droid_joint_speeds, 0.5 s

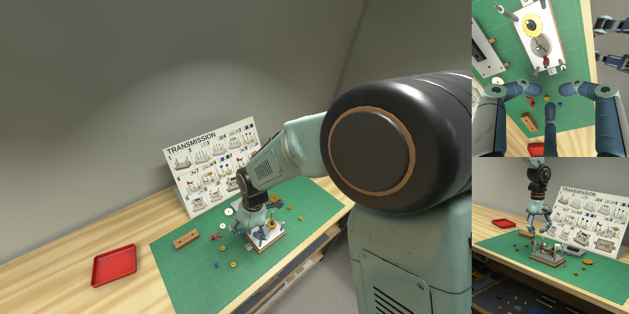R joints -16 20 119 -4 33 -140, 388 118 107, 0 0 -100, -94 35 0, 30, tips 0 -23 133, 20 11 133, -19 11 132. Torso joints 269. Base. Camera 56 201 725, 75 -8 -66, -11 -99 0

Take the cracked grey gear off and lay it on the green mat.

[0.27, 0.05, -0.10, 0.08, 0.05, -0.37, 0.79, 0.000, 0.000, 0.000, 0.000, 0.000, 0.000, 0.000, 0.000, 0.000, 0.000, 0.000, 0.000, 0.000]
